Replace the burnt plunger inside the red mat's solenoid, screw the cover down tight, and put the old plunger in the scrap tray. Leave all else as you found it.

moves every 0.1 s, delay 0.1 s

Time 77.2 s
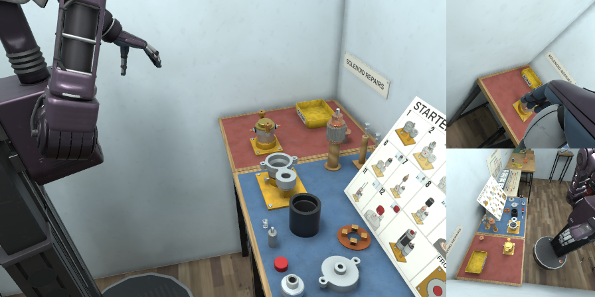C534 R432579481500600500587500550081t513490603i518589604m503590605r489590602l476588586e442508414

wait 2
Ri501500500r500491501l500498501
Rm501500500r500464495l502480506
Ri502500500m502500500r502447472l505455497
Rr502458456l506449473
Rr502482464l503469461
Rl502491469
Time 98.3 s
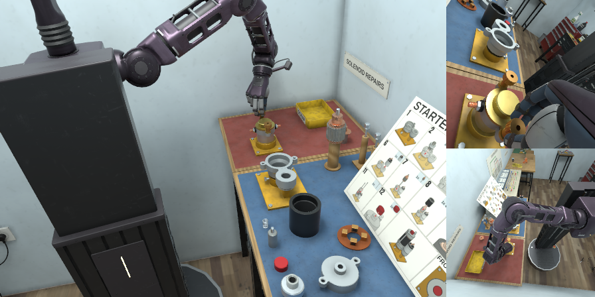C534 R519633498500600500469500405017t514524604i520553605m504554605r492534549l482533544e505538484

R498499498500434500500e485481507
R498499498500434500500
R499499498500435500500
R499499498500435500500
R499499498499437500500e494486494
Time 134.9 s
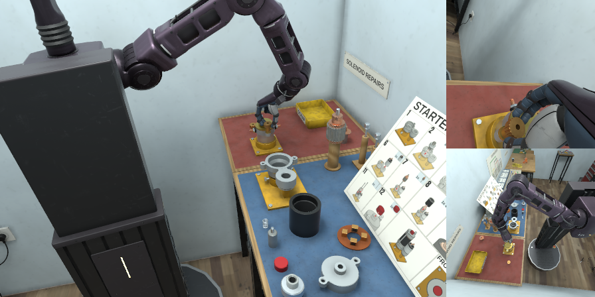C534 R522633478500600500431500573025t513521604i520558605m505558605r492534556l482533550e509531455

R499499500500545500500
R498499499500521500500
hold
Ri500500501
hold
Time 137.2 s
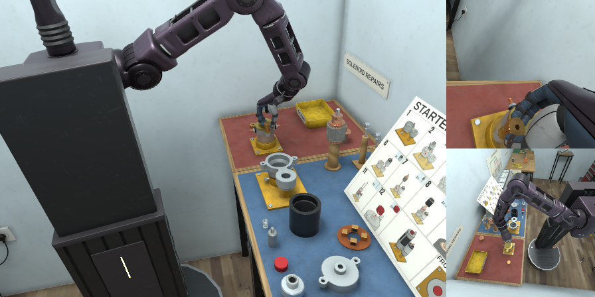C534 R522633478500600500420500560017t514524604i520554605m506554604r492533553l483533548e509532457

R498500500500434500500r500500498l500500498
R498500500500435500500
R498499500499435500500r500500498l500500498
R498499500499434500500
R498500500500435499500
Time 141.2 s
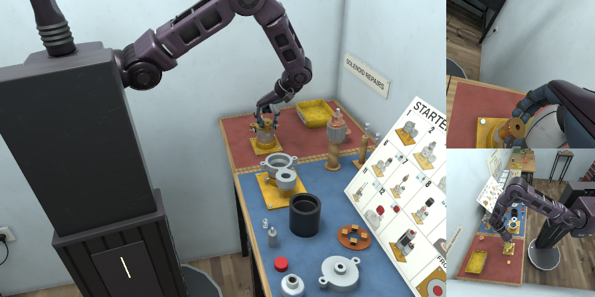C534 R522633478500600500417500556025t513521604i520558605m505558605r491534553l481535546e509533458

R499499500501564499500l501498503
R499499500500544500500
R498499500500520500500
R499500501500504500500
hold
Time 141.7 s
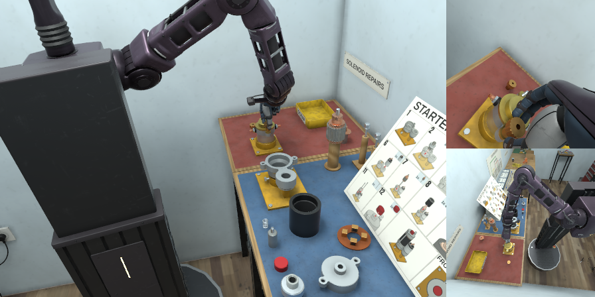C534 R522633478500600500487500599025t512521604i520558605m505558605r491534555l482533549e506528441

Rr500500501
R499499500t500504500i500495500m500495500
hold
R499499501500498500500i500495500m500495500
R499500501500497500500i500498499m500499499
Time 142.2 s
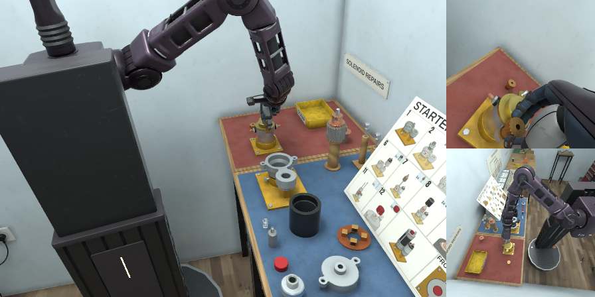C534 R522633478500600500487500599021t513522604i520556606m506556605r491534556l482533550e506528441

R499500501500487499500t501512497i499495498m499495498r500500498l500501499
R499499501500466499500t502520493i498491497m499491496l501500498
R498499502500446499500t502522492i498489497m499490496r500500497l501500498
R498500502499436500500t501522492i499488496m500489496l501500498
R498499501499434500500i499488496r500500498l500500498
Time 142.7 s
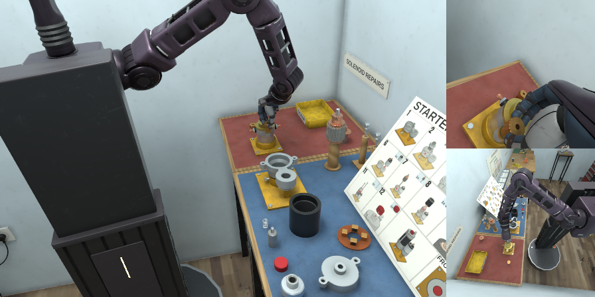C534 R522633478501600501448500586017t514525604i519555605m504554605r491534554l483533548e508530450

R497499500499434500500m500491496r500500498l500500498
R497500500500434500500t500522492r500500498l500500498
R498500500500435500500
R498499500500434500500t500523491i498490497r500500498l500501498
R498499500499434500500
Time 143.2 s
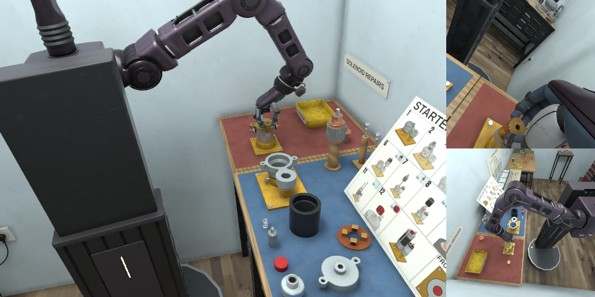C534 R522633478500600501400500491017t514524604i520553605m504553605r492534551l482533545e510536465

R498499500499435500500
R498499500500435500500r500501498l500501499
R498499500500435500500
R498499499500434500500
R499499499500435500500t499522491r500501499
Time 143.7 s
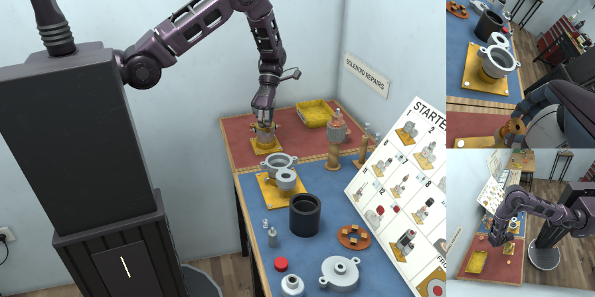C534 R522633478500600500465500406016t514524604i520554605m504553605r492535548l482535543e506533474

R499499499500435500500e485483510
R499499500500435500500
R499499499500437500500
R499499499500437501500e499491488
R499499499500438501500
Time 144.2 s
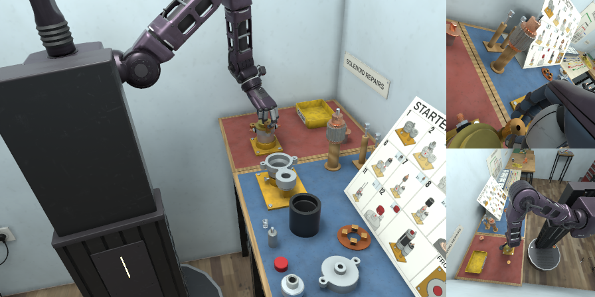C534 R522633478500600499568499427017t512524604i520553605m504553605r492536547l482535543e499525480

R498500499501443500500
R498499499501463500500
hold
R498499500500498500500
hold
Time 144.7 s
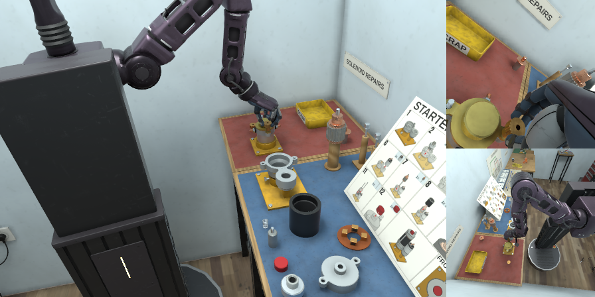C534 R522633478500600500600500493016t512524604i520553605m504554605r492536547l482535543e501523470

Rt501521493r500501500
R499500499500502500500t500510497i499495498m501495498
R499500499500504500500t500499500i500501500m500499500r500499500
R499499500500518500500t500498500i500502500m500502500r500499500
R500499500500540500500t500498500i500503500m499503500
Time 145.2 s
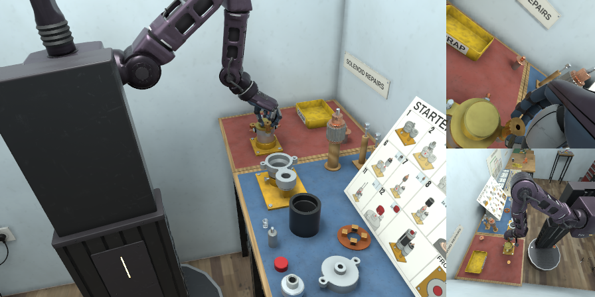C534 R522633478500600499600500491018t512523604i520555605m505554605r492536547l482535543e501523470

R500500500500557500500t500499500
R499500501501564500500i500501500m500501500e500508515
R499500501501565500500
R498500500500566500500
R498500499500565501500r500500501l500500501
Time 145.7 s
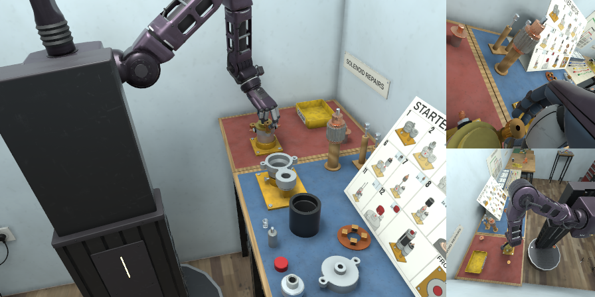C534 R522632478500600500556500417024t512521604i520557605m504557605r492535547l482535543e501526477

R497500500500566501500
R497500500500565500500r500500501
R497500500500565500500r500499502l501499502
R498499500500566500500i500501500m501501500r500499504l501499503
R498499500501566501500t501499500l500499503
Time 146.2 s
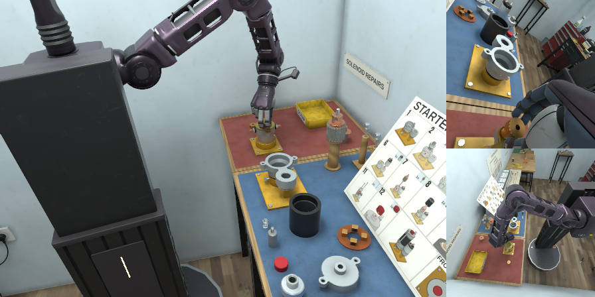C534 R522633478500600500450500413024t512521604i520557605m504557605r492535549l482534544e507534473

R498499500501565500500l500499502
R498500500501564500500r500500502
R498500501500566500500l500500501
R499499501500565500500r500500502l500500501
R499499501500566500500l500500501
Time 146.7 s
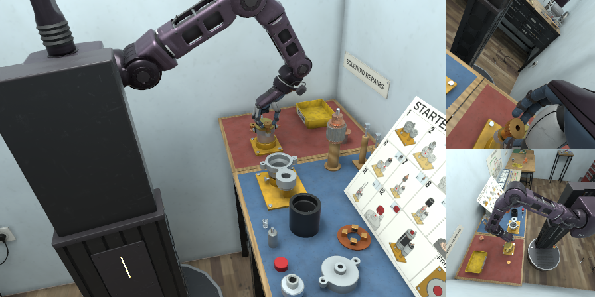C534 R522633478500600500400500507025t513520604i520558605m505558605r492534553l482533548e510535464

R499499501501565500500l500500501e496488465
R499499501501566500500r500500501l500500501
R499499500501565500500
R499499499500551500500l501500501
R498499500500527500500
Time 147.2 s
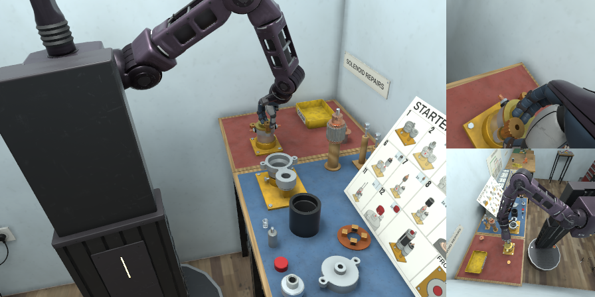C534 R522633478500600500464500593025t513520604i520558605m505558605r492534555l482533549e507529446

R499499501
hold
hold
Rt500504500i500496500m500496500
R498500500500499500500
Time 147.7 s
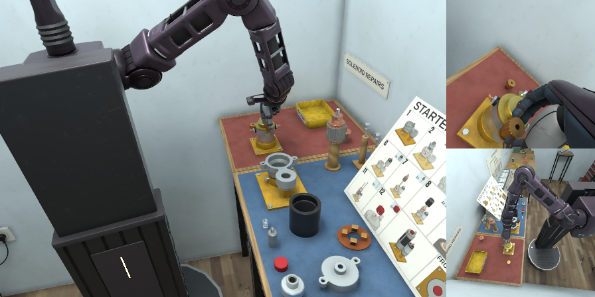C534 R522633478500600500487500599026t513520604i520558605m505558605r492534555l482533550e506528440

R498500501500497500500i500496500m500496500
R499500501500492500500t500499500i499500500m500499500
R499500502500473499500t501508498i499496499m500496498r500500499l500500499
R499500501500451499500t501517495i499492498m500492497r500500497l500500498
R498500501499437500500t501520494i499491497m500492497
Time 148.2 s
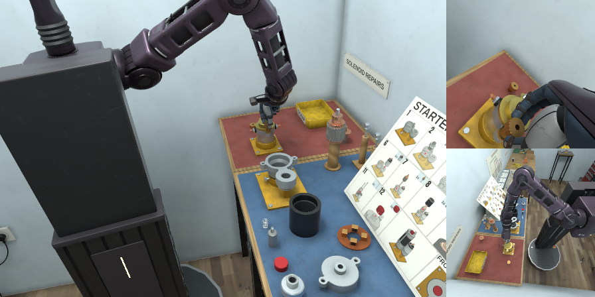C534 R522632478501600501472500596020t513522604i519555605m505555605r492534555l482533550e506528444

R498500501499435501500t501521493i499490497m500491497l500500498
R498500501499435500500t501521492m499491496r500500498l501500498
R498500500500435500500r500500498
R498500501500434500500r500500498l500500498
R498500501500434500500
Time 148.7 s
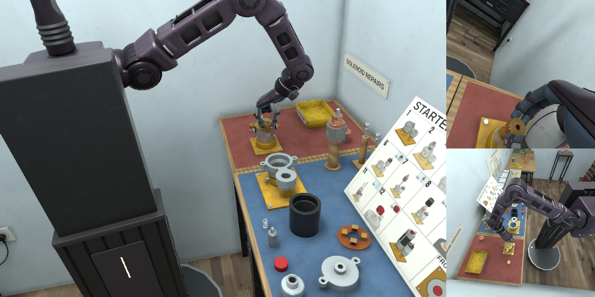C534 R522633478500600500402500520017t514524604i520554605m505554604r492534551l483533546e510535462

R498499501500434500500t499520493r499500498l500500498
R497499501500434500500
R497500501500434500500
R498500500500435500500r500501498l500501499
R498499500500434500500
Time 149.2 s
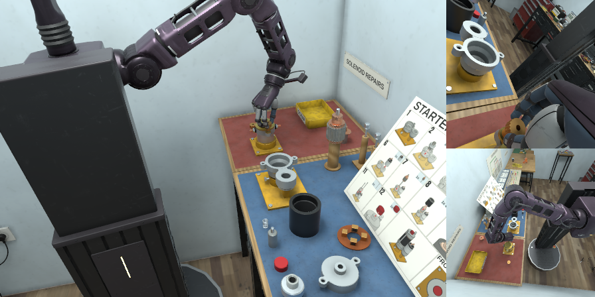C534 R522633478500600500439500421017t514524604i520553605m504554604r491534549l482533544e508534472

R498499500500433500500
R498499500500433500500e486483510
R498499500500434500500
R498500500500436501500
R498500499500437501500
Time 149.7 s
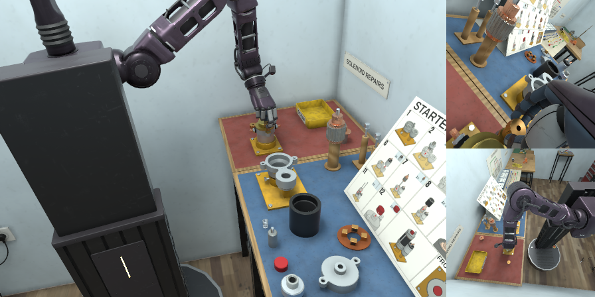C534 R522632478501600499545499411017t513524604i520553605m504554604r492535547l482534543e501527478

R498499499500437501500e500492485
R498499499500439501500t500522492m501492497r500501499l500501500
R497500499501457501500e509499471
R497500499501480500500
R498500499
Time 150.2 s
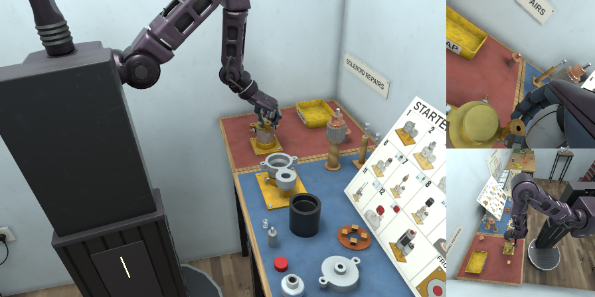C534 R522632479500600500599500489017t513524604i520553605m505554605r492535547l482535543e501523471

hold
hold
R498500499500503501500t500513496i499495498m500495498
R499500499500508501500t500502500i500499500m500499500
R500500499500527500500t500498500i500501500m500501500
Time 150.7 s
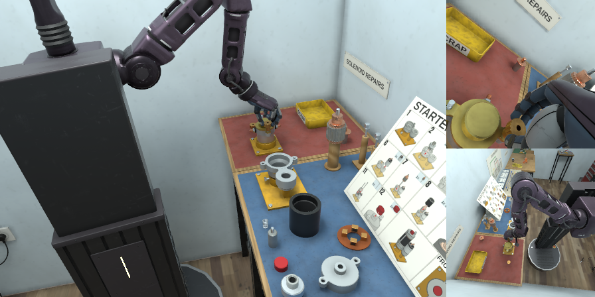C534 R522632479500600500600500492017t513524604i520553605m505555605r492536547l482535543e501523470

R500500499500547500500t500497500i500503500m500502500
R499500500500559500500
R498500501500563500500
R498500501500564500500t501501500e508513502
R498500500500565501500
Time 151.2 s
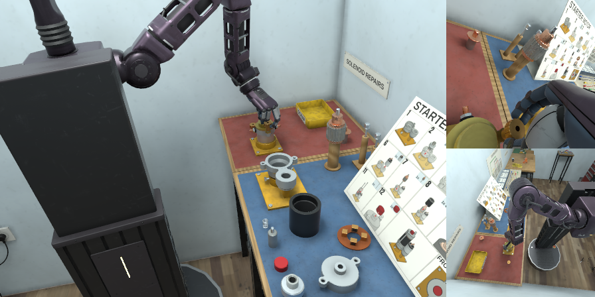C534 R522632478500600500568500427024t512520604i520556605m505557605r492536547l482535543e500525478

R497500499501566501500i500501500r500500502l500500501
R497499499501566500500m500501500r500500503
R497499500500566500500
R498500501500565501500r500500502l501498503
R498500500500565501500i499501500r500500503l500499503
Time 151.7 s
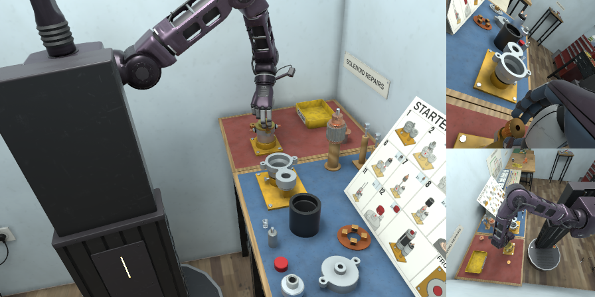C534 R522632478501600500464500407024t513521604i520557605m505558605r492536549l481535544e506532473

R498500500501566500500r500498504
R498499500500565500500l500500501
R498499501500566500500r500499503l500500501
R498500501501565500500l500500501
R499500501501564500500l500500501
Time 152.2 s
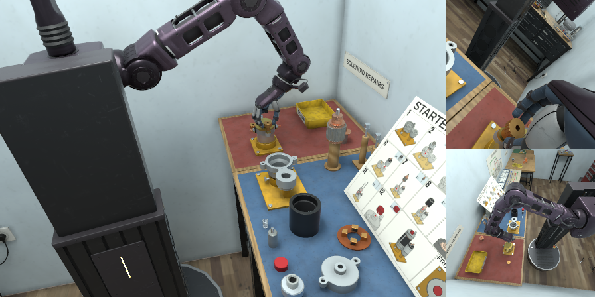C534 R522632478500600500400500492025t513521604i520558605m505558605r492534554l482534547e510536465

R499499501501565500500l501499502
R499499501500566500500
R499499501500566500500
R499499500501563500500l500500501
R499499499500545500500
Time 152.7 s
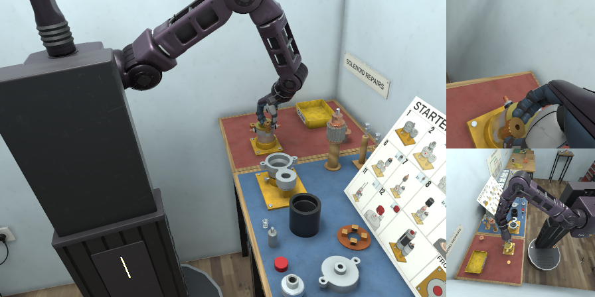C534 R522633478500600500449500586025t513521604i519558605m505558605r492534555l482533549e508530451

R498499499500521500500
hold
hold
hold
Rt500504500i500496500m500496500
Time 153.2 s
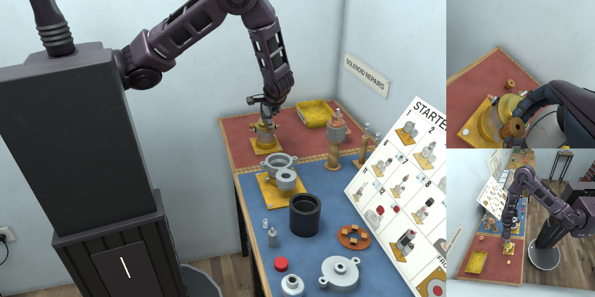C534 R522632478500600500487500599025t513521604i520558605m505558605r492534555l482533550e505528441

R498499500500498500500
R499500501500497500500t500504500m500496500
R499500501500492500500i500499500m500499500
R499500502500473499500t501512497i499495499m500495498r500500498l500500498
R498500502500451499500t502521493i499491497m499491496l501500498
